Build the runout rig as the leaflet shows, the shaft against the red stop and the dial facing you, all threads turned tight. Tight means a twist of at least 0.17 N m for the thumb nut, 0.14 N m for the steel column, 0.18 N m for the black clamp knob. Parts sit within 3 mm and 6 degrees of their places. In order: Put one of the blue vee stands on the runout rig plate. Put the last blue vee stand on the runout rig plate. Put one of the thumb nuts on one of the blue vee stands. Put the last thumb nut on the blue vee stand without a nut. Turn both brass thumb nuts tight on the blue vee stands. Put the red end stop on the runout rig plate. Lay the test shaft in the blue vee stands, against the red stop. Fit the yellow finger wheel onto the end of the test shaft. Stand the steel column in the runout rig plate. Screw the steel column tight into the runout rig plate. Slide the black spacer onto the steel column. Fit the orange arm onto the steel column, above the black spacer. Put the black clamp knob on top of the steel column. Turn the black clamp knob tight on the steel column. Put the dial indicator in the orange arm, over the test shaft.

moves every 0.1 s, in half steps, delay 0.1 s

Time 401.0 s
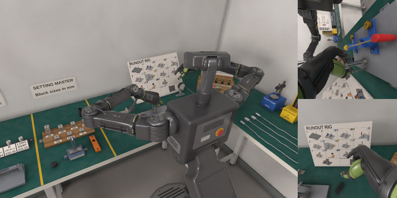C535 R558669573437577486477499597033t515514624i515580626m506543574r490540566l479539559e665645529 L518695523519571568404499528026t515474625i524433626m506432625r490460565l478460557e442658441

L505498497499460498500r500500501
L507500496499462498500e502476503
Re497506502 L507500496500462500500l501500501e502514506
Re500502500 L506500498500460500500e504546509
L501496502502470499500
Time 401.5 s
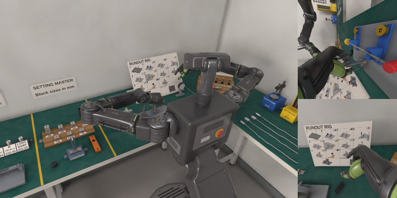C535 R559670573437577485477499597033t515514624i515580626m506543574r490540566l479539559e665646529 L518696523495571570400499494026t515474625i524433626m506433625r490460566l478460559e441651440

L498496501502486499500
hold
hold
Lt500496500i500504500m500503500
Lt500494500i500506500m500505500
Lt500494500i500506500m500505500
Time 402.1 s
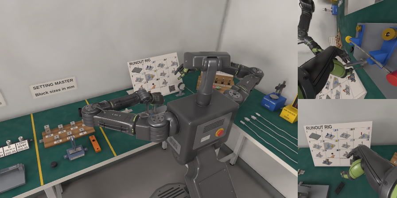C535 R558669573437577486477499597033t515514624i515580626m506543574r490540566l479539559e665646529 L518695523486571569402500480025t515473625i524433626m506433625r490460566l479460560e442656441

Lt500494500i500507500m500505500
Lt500495500i500507500m500505500
Li500505500m500505500
Lt499500499i499501499m500506500
Lt500487496i498508497m500505497r500500499l500500499
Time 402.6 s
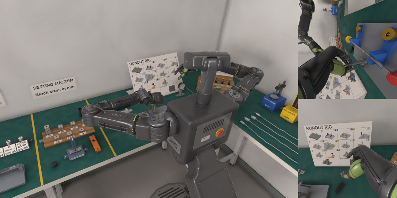C535 R558669573437577486477499597033t515514624i515580626m506543574r490540566l479539559e665646529 L518695523486571569402500480012t516467625i525441627m506440626r490460566l479460560e442656441

Lt502473489i497515494m499511494r500500497l500500498
Lt504463482i496521491m499515490l500500497
Lt503470487i496517494m499512494r500500497
L498500497500512500500t503469486i495517493m500513493r500500497l501500498
L497500495500528500500t504466484i495519492m499515492r500500497l501499498
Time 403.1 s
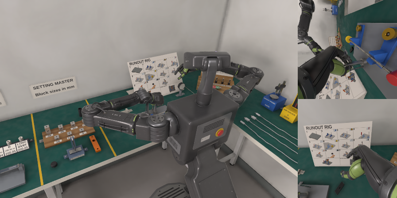C535 R558669573437577486477499597033t515514624i515580626m506543574r490540566l479539559e665646529 L518696523486571569402500480008t515465624i525442626m506442625r490460563l479460557e441656441

L493500497500534500500t505462480i496522490m499517490r500500497l501499498
L493500497500536500500r500500497l500500498
L494498499501538502500l500500498
L496498501503538501500t504464481i495523489r500499497l500500498
L497498499502538499500
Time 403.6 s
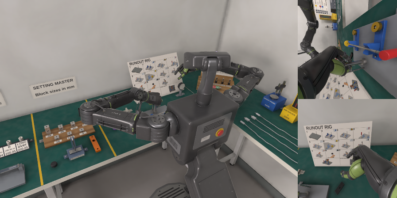C535 R558669573437577486477499597033t515514624i515580626m506543574r490540566l479539559e665646529 L517696523507571570401500510006t516463624i524441626m500443625r490460559l479460554e441651439

L497498499502538499500i495524489m505517490l500499498
L500496500502540499500t502467483r499499499
L499496498503540501500i494526488m504518489
L499498498503538501500
L499500498500538500500t498468484r500499499
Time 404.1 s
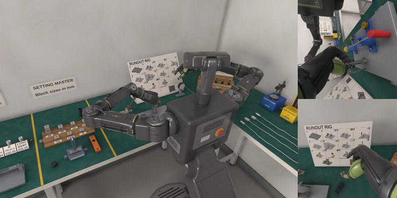C535 R558669573437577486477499597033t515514624i515580626m506543574r490540566l479539559e665646529 L517695523532571563410500545006t519461623i523439627m505441626r490459557l478459551e442660443

L498502497500540500500
L498502497500540500500t494469485r500498499e519504540
L499502498500528500500
Lt493469484
Li495520491m497521487
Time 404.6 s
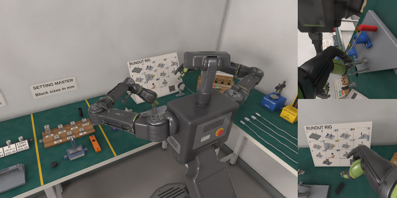C535 R558669573437577486477499597033t515514624i515580626m506543574r490540566l479539559e665646529 L517695523550571550429501570004t521461623i525443626m507440627r490457556l478459551e447662452

hold
Lt499471486i496514494m497519489
Lt498486495i499506498m498509496
Lt501500500i501499500m499499501
Lt501502500i501497500m500497500
L507500503t501504500i500495500m500496500
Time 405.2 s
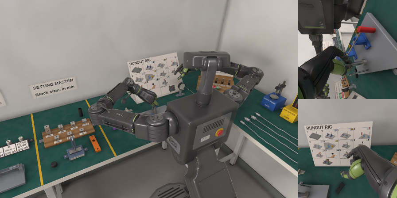C535 R558669572437577486477499597033t515514624i515580626m506543574r490540566l479539559e665646529 L516695523551571549430501571004t518462624i523447625m508440626r490457556l478459551e447662452

Lt498512500i501486500m500490499r500501502l500501502
Lt496513500i501485500m499492499r500500504l500501503
Lt495511500i499487500m499496499r500501504
Lt497503500i499496500r500503504l501501505
Lt499499500i499501500r500503504
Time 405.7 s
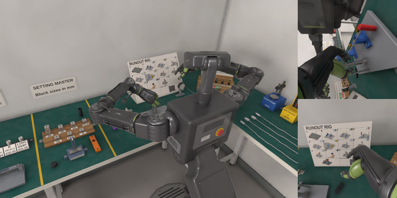C535 R559669573437577486477499597033t515514624i515580626m506543574r490540566l479539559e665646529 L518695524551571549430500571031t516476624i525430625m507430626r490457559l478460554e447662453

Li500503500r500502504l500500503
Lr500500502l500500502
Lm499501500r500500502
Lr500500502
Ll500500501
L499478498
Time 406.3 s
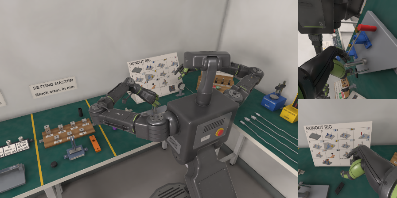C535 R558669573437577486477499597033t515514624i515580626m506543574r490540566l479539559e665646529 L517695523551571549430500571028t515475624i524432625m506432626r490460565l478460559e447662452

L499450498
L501430497
L501422497l501501500e500462507
L499444498
L499476498
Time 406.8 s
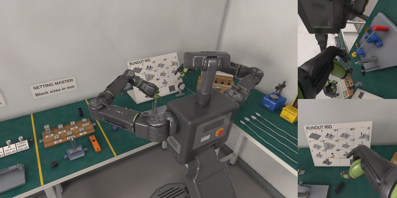C535 R558669573437577486477499597033t515514624i515580626m506543574r490540566l479539559e665646529 L517680523551571550430500571028t515475624i524432625m506432626r490460566l479461559e447656453

hold
hold
hold
L499498496 B496495500
B487485500
B477474499
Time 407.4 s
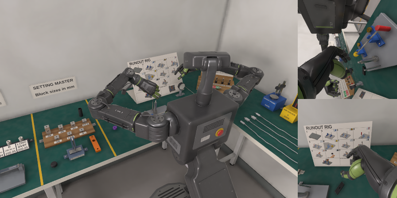C535 R558669573437577486477499597033t515514624i515580626m506543574r490540566l479539559e666646529 L517679523551571549430500571028t515475624i524432625m506432626r490460566l479461559e448655454

B471467499
B470466499
B476473500
B487485500
hold
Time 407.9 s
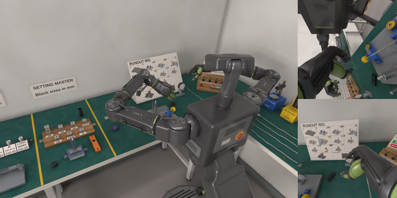C535 R583669568437576486477499597033t515514624i515580626m506543574r490540566l479539559e687646524 L541678518550571550430499572028t515475624i524432625m506432626r490460566l479461559e468655449

hold
hold
hold
hold
hold
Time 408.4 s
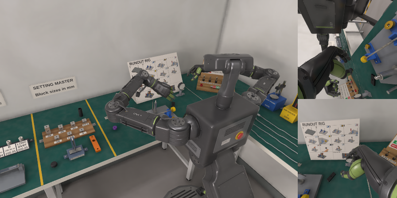C535 R580670568438577486477499597033t515514624i515580626m506543574r490540566l479539559e688646524 L539679519551570549430501571028t515475624i524432625m506432626r490460566l479461559e469655449

hold
hold
hold
hold
L487498494494488499500t500508501i500492501m500492500
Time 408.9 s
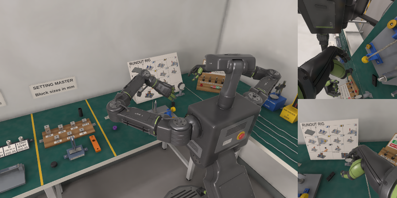C535 R581669568437577486477499597033t515514624i515580626m506543574r490540566l479539559e688646524 L540679519551571549430500571028t515475624i524432625m506432626r490460566l479461559e469655449

L467500491487476499500
L449502488483464499500t500507500
L438502486480454499500i500498500
L432502488477450498500e477484441
L433504489476450497500e482484444
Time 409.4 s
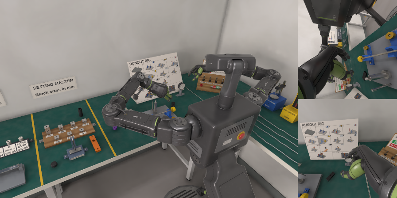C535 R581669568437577486477499597033t515514624i515580626m506543574r490540566l479539559e688646524 L529680517538577552414509550044t515483624i524424626m506424626r490460566l479461559e465654439

L435504488478452493500e484490443
L433504487479452487500
L432504488480452484500
L430504489481452486500
L431504490479452487500
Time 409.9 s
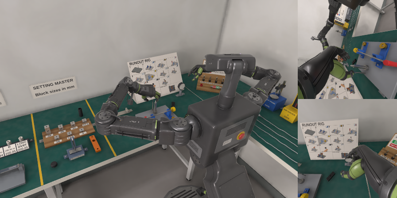C535 R581669568437577486477499597033t515514624i515580626m506543574r490540566l479539559e688646524 L510682514522585548403524503044t515483624i524424626m506424626r490460566l479461559e461652423

L433504489478450486500
L431502490481450486500
Re500500500 L431504490481452486500e500490460
L431504490481452486500e501488466
L434502491481452486500e502490470
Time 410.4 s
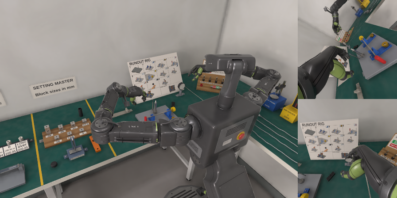C535 R581669568437577486477499597033t515514624i515580626m506543574r490540566l479539559e688646524 L490684511514591539418532453044t515483624i524424626m506424626r490460566l479461559e460651410

L431504490481452486500
L431504490480452484500
L431504490485452481500
L428502490491450479500
L429506487493450478500
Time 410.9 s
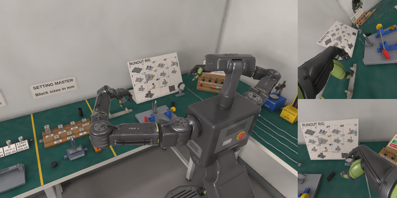C535 R581669568437577486477499597033t515514624i515580626m506543574r490540566l479539559e688646524 L471685509513595529454532417044t515483624i524424626m506424626r490460566l479461559e460650403

L431506486494452477500
L432504488496452476500
L430504489496450476500
L430504489496450476500
Re500502500 L430504489497452478500e502492489
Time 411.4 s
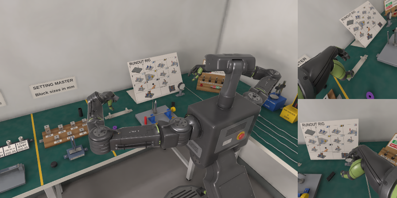C535 R581669568437577486477499597033t515514624i515580626m506543574r490540566l479539559e688646524 L451687506521593532504532405044t515483624i524424626m506424626r490460566l479461559e461650396

L432506488497452478500
L432504488496450476500
L432506488496450476500
L430504489496452476500
L431506486499452477500
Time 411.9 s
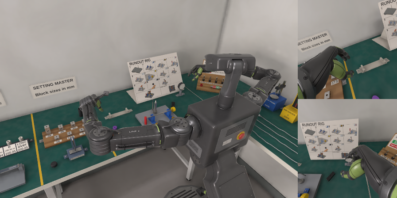C535 R581669568437577486477499597033t515514624i515580626m506543574r490540566l479539559e688646524 L433689503525589539549523416044t515483624i524424626m506424626r490460566l479461559e462649395

L433504487504450478500
L433504487507450478500
L435506488507452478500
L442504488508456480500e498490516
L452504489507462486500
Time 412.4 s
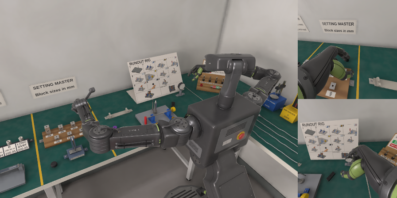C535 R581669568437577486477499597033t515514624i515580626m506543574r490540566l479539559e688646524 L412691500523581554587508452044t515483624i524424626m506424626r490460566l479461559e461649397

L467500493505474489500
L478500496503482493500
L488500496502488496500
L496498498
hold
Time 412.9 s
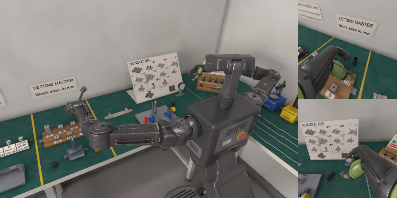C535 R581669568437577486477499597033t515514624i515580626m506543574r490540566l479539559e688646524 L403692499517576563596500474044t515483624i524424626m506424626r490460566l479461559e461647399

L502496499500500500500
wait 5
L504496499
hold
hold
hold
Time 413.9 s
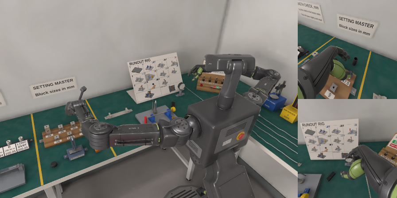C535 R581669568437577486477499597033t515514624i515580626m506543574r490540566l479539559e688646524 L403692499517576563597500474044t515483624i524424626m506424626r490460566l479461559e461647399

L496506512
L488514529
L482520545
L477526552
L478530550
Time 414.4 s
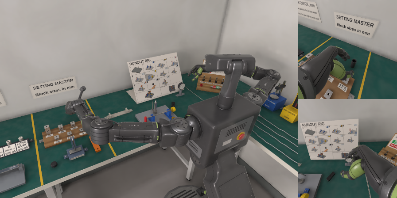C535 R581669568437577486477499597033t515514624i515580626m506543574r490540566l479539559e688646524 L399696506517576563597500474044t515483624i524424626m506424626r490460566l479461559e460648407

L485532543
L493532529
L499530517
L504524509
L504518507
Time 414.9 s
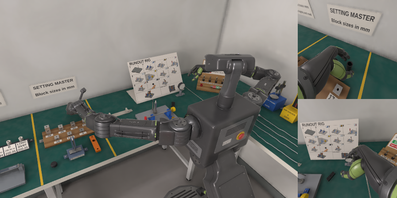C535 R581669568437577486477499597033t515514624i515580626m506543574r490540566l479539559e688646524 L396704515517576563597500474044t515483624i524424626m506424626r490460566l479461559e461654421

L502510503
hold
L503500501
L502498499
hold
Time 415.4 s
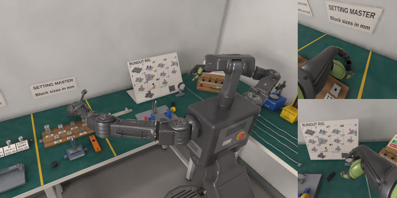C535 R581669568437577486477499597033t515514624i515580626m506543574r490540566l479539559e688646524 L396707516516576563597500474044t515483624i524424626m506424626r490460566l479461559e461656423

hold
L502496496t500495500i500506500m500505500
hold
L502496496t500495500i500506500m500505500
Lt500496500i500507500m500506500
Lt500496500i500506500m500505500
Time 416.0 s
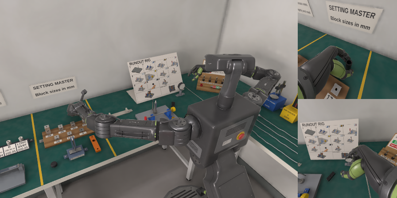C535 R581669568437577486477499597033t515514624i515580626m506543574r490540566l479539559e688646524 L396707516516576563597501474033t515478624i524430626m506429626r490460566l479461559e461656423

Li500507500m500506500
Lt499496500i500507500m500506500
Lt499496500i500507500m500506500
Lt500496500i500507499m500506499
Lt500499500i500503499m500501499
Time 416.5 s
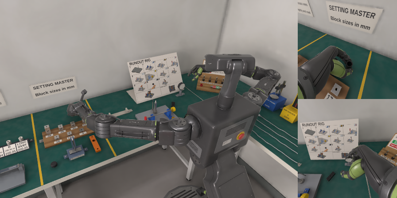C535 R581669568437577486477499597033t515514624i515580626m506543574r490540566l479539559e688646524 L396707516516576563597501474020t515474625i524440626m506437626r490460566l479461559e461656422

Lt501492498i499504498m500503498r500499499
Lt502485496i498506498m500505498r500500497l500500498
Lt502481494i498508497m500508497l501500497
L502494499r500500497
L503478498t501483495i498510496m500509496r500500497l501499497
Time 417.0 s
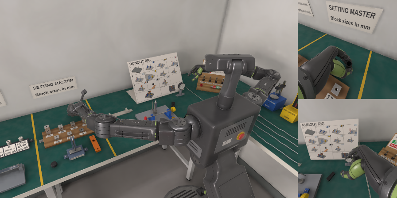C535 R581669568437577486477499597033t515514624i515580626m506543574r490540566l479539559e688646524 L396707516516576563597500474017t515472624i524441626m506438625r490460563l479461558e461656422

L506458498r500500497
Re500500500 L519436499r500500497l500500498e498456482
L536416500498500501500i499510497r500500497l500500498
L549406501
L553408501496500501500
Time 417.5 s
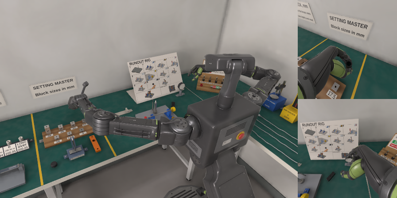C535 R581669568437577486477499597033t515514624i515580626m506543574r490540566l479539559e688646524 L402692516516576562597501474017t515471624i524441625m507438625r491460559l479461554e460647418

L559414502m499509497r500499498l500499498
L567420503498500501500
L579436503498500501500
L592452504496502501500t503483495m499509496r499498499l500499499e506474479
L599472504e504480485
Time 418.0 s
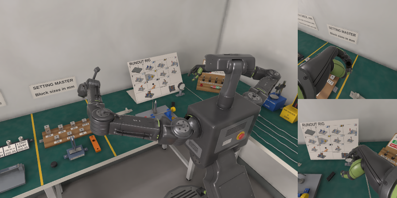C535 R581669568437577486477499597033t515514624i515580626m506543574r490540566l479539559e688646524 L420672517515578560597501475017t515471624i525441626m506438626r491460557l479459551e461638409

L603488504497500499500e503486491
L604496505497500499500e502492496
L604496505e503488508
L604498505497500499500
L603498504
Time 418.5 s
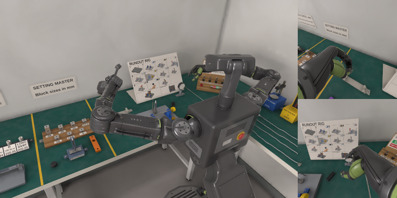C535 R581669568437577486477499597033t515514624i515580626m506543574r490540566l479539559e688646524 L446669519515580559597501475016t515471624i525441626m506439625r490458556l478459551e462633407

L604498505497502499500
L604498505496502501500e507472536
L603498504e510470544
L602498505498500501500e512470550
L602500505497500499500e517468558
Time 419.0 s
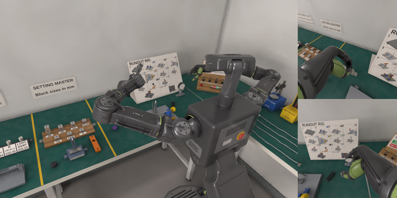C535 R581669568437577486477499597033t515514624i515580626m506543574r490540566l479539559e688646524 L477669520514581556597501475016t515471624i525441626m506439625r490458556l478459551e464628416

L603498504497500499500e523466564
L603498504496502501500e529466569
L603498504e534466573
L602498505497500499500e541466576
L596500504497500499500e545472576
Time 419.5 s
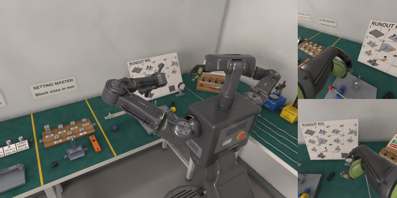C535 R581669568437577486477499597033t515514624i515580626m506543574r490540566l479539559e688646524 L503669522514583554597501474016t515471624i525441626m506439625r490458556l478459551e471618434

L568512501e532488556
L535524498e516502535
L509526496
L499518496
L499510498
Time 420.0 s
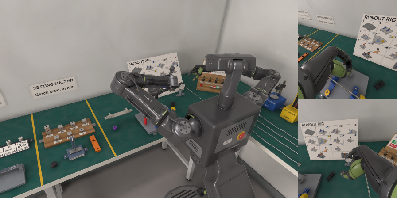C535 R581669568437577486477499597033t515514624i515580626m506543574r490540566l479539559e688646524 L519674523514584553597500474016t515471624i525441626m506439625r490458556l478459551e478616447

L501504497
L501500497
hold
Li497511496m500507497r500499500
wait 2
L499498498
hold
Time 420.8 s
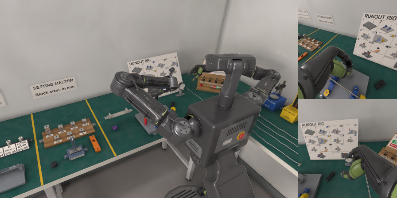C535 R581669568437577486477499597033t515514624i515580626m506543574r490540566l479539559e688646524 L519675523514584553597500474016t515471624i524441626m506439625r490457556l478459551e478616448

L496498498496500498500
L491498501492500496500
L489498502491500494500
hold
hold
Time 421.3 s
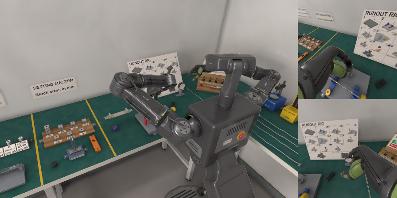C535 R581669568437577486477499597033t515514624i515580626m506543574r490540566l479539559e688646524 L517676523517586549597496474016t515471624i524441626m506439625r490457556l478459551e477617447

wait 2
L498498497
L497498495
L497498495
L498498497
hold
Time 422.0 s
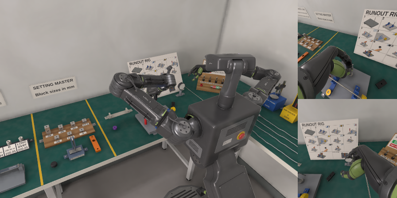C535 R581669568437577486477499597033t515514624i515580626m506543574r490540566l479539559e688646524 L517676523517586549597496474016t515471624i524441626m506439625r490457556l478459551e477617446

hold
L498502497497500499500
L496506498496500498500
L496514498496500498500
L498520497
L501518497
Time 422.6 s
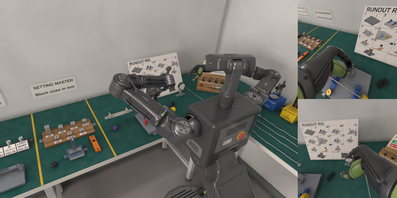C535 R581669568437577486477499597033t515514624i515580626m506543574r490540566l479539559e688646524 L516678523518587546596494474016t515471624i524441626m506439625r490457556l478459551e476618447

L501514497
L498508497
L498504497
L498504497
L499504496e503496501
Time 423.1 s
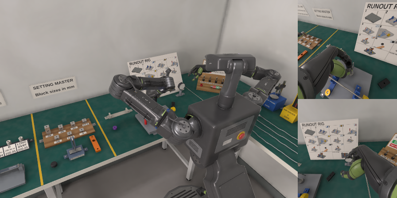C535 R581669568437577486477499597033t515514624i515580626m506543574r490540566l479539559e688646524 L516681523518587547596494474016t515471624i524441626m506439625r490457556l478459551e476620448

L502504496
L502506499
hold
L497508499
L499510498
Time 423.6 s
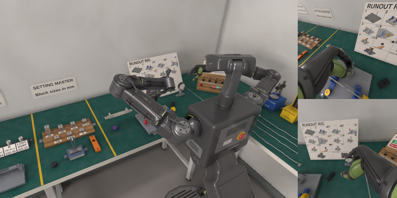C535 R581669568437577486477499597033t515514624i515580626m506543574r490540566l479539559e688646524 L517681523517587547596494474016t516471624i524441626m506439625r490457556l478459551e476619448

L501512497
L502512496
hold
L501510497
hold
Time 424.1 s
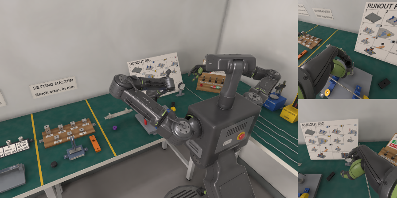C535 R581669568437577486477499597033t515514624i515580626m506543574r490540566l479539559e688646524 L516682523517586547597495474016t516471624i524442625m506440624r490457556l478459551e476620448

L502508499499500498500t500483495m500506498
L502502499
L500494500
L500486500
L501478497
